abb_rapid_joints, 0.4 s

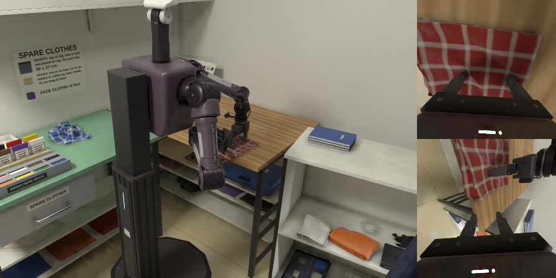R joints -15 25 -55 130 69 -47 -103, 388 -112 882, 75 -1 -66, 66 -1 75, 44. L joints 85 -5 -119 51 -64 13 67, 555 -7 817, 0 0 -100, 99 13 0, 96. Torso joints 750. Base. Camera -761 -1112 1661, 63 64 -43, 72 -69 2
T_ROB_R: MoveAbsJ [-15.1,25.2,-55.1,130.1,68.9,-46.8,-103.2], vmax, fine, tool0;
T_ROB_R: g_MoveTo 43.7;
T_ROB_L: MoveAbsJ [85.0,-4.6,-118.6,50.9,-64.2,13.0,67.4], vmax, fine, tool0;
T_ROB_L: g_MoveTo 96.4;
Set_torso [750.4];
Set_base [0.0,0.0,0.0];

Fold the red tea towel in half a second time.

T_ROB_R: MoveAbsJ [-13.0,22.0,-55.7,127.5,68.2,-49.4,-105.3], vmax, fine, tool0;
T_ROB_L: MoveAbsJ [85.0,-3.1,-119.3,49.4,-63.8,14.1,64.8], vmax, fine, tool0;
Set_base [-0.1,0.0,0.0];
